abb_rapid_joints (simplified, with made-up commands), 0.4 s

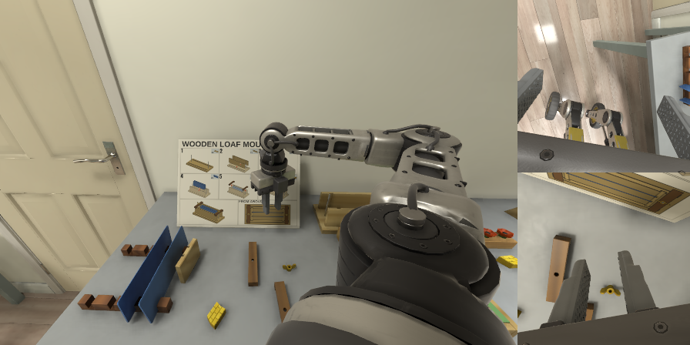R joints 82 100 -81 118 -89 90 44, 299 -451 978, 0 -1 -100, -45 -89 1, 28. L joints 145 72 -120 114 -67 84 -129, 398 288 1149, 28 -22 -94, 13 -96 26, 110. Torso joints 425. Base. Head -56 29. Camera 91 -75 1326, 49 -73 -48, -83 -56 0
T_ROB_R: MoveAbsJ [81.9,100.0,-81.3,117.7,-88.8,90.1,44.5], v10, fine, tool0;
T_ROB_R: g_MoveTo 28.4;
T_ROB_L: MoveAbsJ [145.3,72.2,-119.7,114.1,-67.0,84.4,-129.4], v10, fine, tool0;
T_ROB_L: g_MoveTo 110.0;
Set_torso [425.2];
Set_base [0.0,0.0,0.0];
Set_head [-55.9,28.6];

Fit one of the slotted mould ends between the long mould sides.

T_ROB_R: MoveAbsJ [80.2,82.2,-79.3,117.2,-90.8,91.3,79.1], v300, fine, tool0;
T_ROB_L: MoveAbsJ [145.3,72.3,-119.7,114.1,-67.0,84.4,-129.4], v10, fine, tool0;
Set_base [-0.1,0.0,0.0];
